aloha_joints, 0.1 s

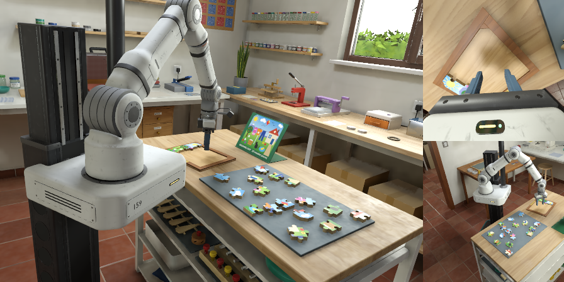R joints -93 46 98 1 36 61, 31 563 68, -1 0 -100, 51 -86 -1, 49. Torso joints 525. Base. Camera 617 -569 507, -42 85 -31, 88 47 8
[-1.619, 0.801, 1.708, 0.016, 0.631, 1.068, 0.45, 0.525, 0.000, 0.000, 0.000]

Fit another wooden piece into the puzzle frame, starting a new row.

[-1.521, 0.725, 1.878, 0.005, 0.540, 1.362, 0.45, 0.525, 0.000, 0.000, 0.000]
